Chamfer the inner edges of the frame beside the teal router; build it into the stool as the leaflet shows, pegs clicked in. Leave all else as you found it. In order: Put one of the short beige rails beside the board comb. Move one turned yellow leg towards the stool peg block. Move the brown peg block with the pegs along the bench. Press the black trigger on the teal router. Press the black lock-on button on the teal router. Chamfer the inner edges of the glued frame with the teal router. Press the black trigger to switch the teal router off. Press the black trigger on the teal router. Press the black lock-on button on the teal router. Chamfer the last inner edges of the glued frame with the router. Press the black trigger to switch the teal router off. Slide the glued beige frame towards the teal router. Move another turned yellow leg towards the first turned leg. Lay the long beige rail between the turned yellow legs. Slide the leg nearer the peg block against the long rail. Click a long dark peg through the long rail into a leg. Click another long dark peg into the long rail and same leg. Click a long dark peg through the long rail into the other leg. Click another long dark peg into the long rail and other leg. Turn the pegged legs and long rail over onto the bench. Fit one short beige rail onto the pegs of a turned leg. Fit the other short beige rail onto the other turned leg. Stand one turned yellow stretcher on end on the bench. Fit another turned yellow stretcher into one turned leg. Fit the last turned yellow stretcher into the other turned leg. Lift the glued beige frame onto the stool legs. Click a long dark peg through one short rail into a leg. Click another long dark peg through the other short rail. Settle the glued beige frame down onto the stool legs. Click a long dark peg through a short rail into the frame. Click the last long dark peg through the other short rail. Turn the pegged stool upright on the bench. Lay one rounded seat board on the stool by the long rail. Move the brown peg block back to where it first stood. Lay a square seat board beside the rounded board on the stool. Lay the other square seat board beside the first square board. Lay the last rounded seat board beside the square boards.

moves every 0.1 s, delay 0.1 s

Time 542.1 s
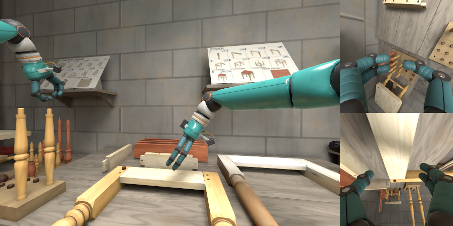C501 R506538362443582510484500401098t500442645i512556647m488557647e576486291 L378486380502585553509553415023t500521630i512480630m488480630e376471283 E512500

L480547480491480497500e490503484
L486549478490483497500e492504486
Re501497500 L490549476490485497500e493509488
L493548474490487497500
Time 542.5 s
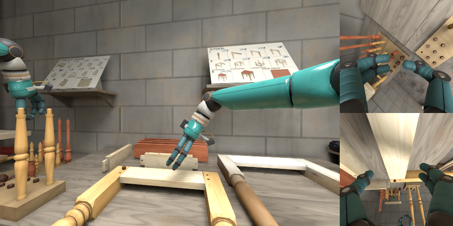C501 R506537362443582510484500401098t500442645i512556647m488557647e576486291 L368506371490591541538541417023t500521630i512480630m488480630e372472275 E512500

L494548471489488497500
L496548469488489497500
L497545468488489497500
L498542466489489498500
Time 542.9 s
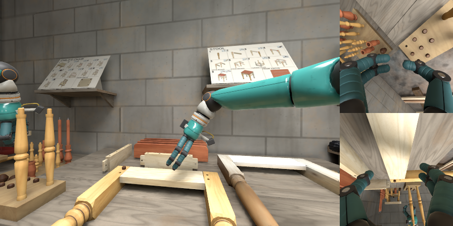C501 R506538362443582510484500401098t500442645i512556647m488557647e576485291 L365528358488597523555526421023t500521630i512480630m488480630e369477270 E512500

L498540465489490498500
L498533470491492498500
L499524478493494498500
L500513488496497499500
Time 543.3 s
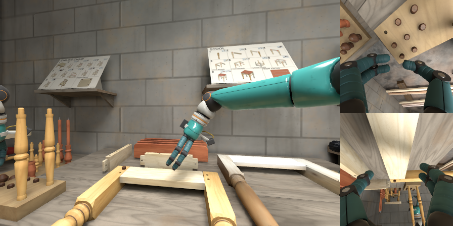C501 R506537362443582510484500401098t500442645i512556647m488557647e576485291 L364545344489599507568512427023t500521630i512480630m488480630e367482265 E512500

L500504496
hold
hold
L499505500
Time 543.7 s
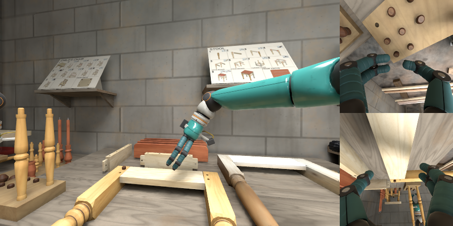C501 R506537362443582510484500401098t500442645i512556647m488557647e576485291 L364548340490599503570509429023t500521630i512480630m488480630e367483264 E512500

L499511500
L499515500
L499516500
L499515500
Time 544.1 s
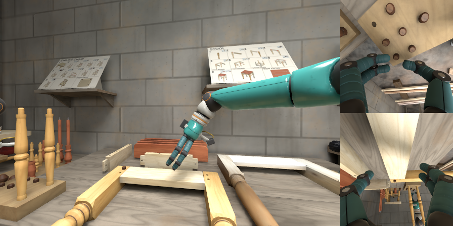C501 R506537362444582510484500401098t500442645i512556647m488557647e576485291 L364553340490599503570509429023t500521630i512480630m488480630e367485265 E512500

L499512500
L499510500
L500508500
L500506500
